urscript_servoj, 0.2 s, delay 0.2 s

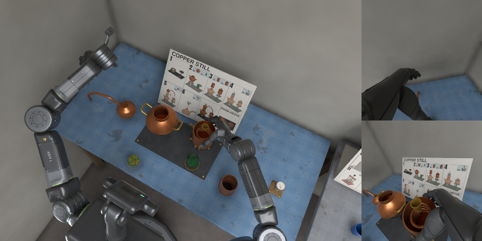R joints 118 44 -83 92 109 -53 49, 601 -64 210, -23 66 -71, 96 25 -8, 96, tips 14 -17 119, 21 109 123, 4 110 123, -13 109 120, -27 100 105. L joints 150 42 -116 67 -105 107 -59, 628 452 305, 38 5 -92, 23 -97 4, 96, tips 15 18 119, 21 -109 122, 4 -112 121, -13 -115 117, -28 -112 97. Torso joints 105. Base. Camera 146 -206 1294, 38 21 -90, 49 -87 0
servoj([2.0619, 0.7746, -1.4518, 1.6020, 1.9081, -0.9283, 0.8602]) # right
rq_move(0) # right
set_thumb([0.014, -0.017, 0.119]) # right
set_index([0.021, 0.109, 0.123]) # right
set_middle([0.004, 0.110, 0.123]) # right
set_ring([-0.013, 0.109, 0.120]) # right
set_little([-0.027, 0.100, 0.105]) # right
servoj([2.6232, 0.7253, -2.0244, 1.1680, -1.8367, 1.8672, -1.0304]) # left
rq_move(0) # left
set_thumb([0.015, 0.018, 0.119]) # left
set_index([0.021, -0.109, 0.122]) # left
set_middle([0.004, -0.112, 0.121]) # left
set_ring([-0.013, -0.115, 0.117]) # left
set_little([-0.028, -0.112, 0.097]) # left
set_torso([0.105])
set_base([0.000, 0.000, 0.0000])

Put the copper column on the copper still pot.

servoj([2.1438, 0.8857, -1.4582, 1.6042, 1.9328, -0.9992, 0.8700]) # right
set_thumb([0.016, -0.019, 0.119]) # right
set_index([0.021, 0.114, 0.120]) # right
set_middle([0.004, 0.112, 0.123]) # right
set_ring([-0.013, 0.112, 0.118]) # right
set_little([-0.028, 0.110, 0.098]) # right
servoj([2.6214, 0.7263, -2.0248, 1.1708, -1.8367, 1.8665, -1.0282]) # left
set_thumb([0.016, 0.020, 0.118]) # left
set_index([0.021, -0.113, 0.120]) # left
set_middle([0.004, -0.115, 0.121]) # left
set_ring([-0.013, -0.116, 0.117]) # left
set_torso([0.106])
